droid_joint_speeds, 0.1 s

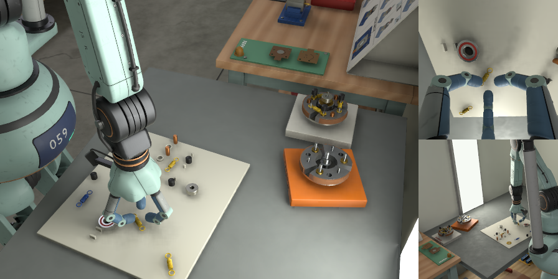R joints 20 35 128 10 12 -82, 337 -134 27, 0 0 -100, 61 79 0, 24, tips 0 -20 132, 17 10 133, -17 10 133. Torso joints 302. Base. Camera 639 -614 717, -24 70 -67, 95 32 0

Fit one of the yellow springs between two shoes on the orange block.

[0.00, 0.10, -0.03, 0.07, -0.07, -0.07, 0.83, 0.000, 0.000, 0.000, 0.000, 0.000, 0.000, 0.000, 0.000, 0.000, 0.000, 0.000, 0.000, 0.00]
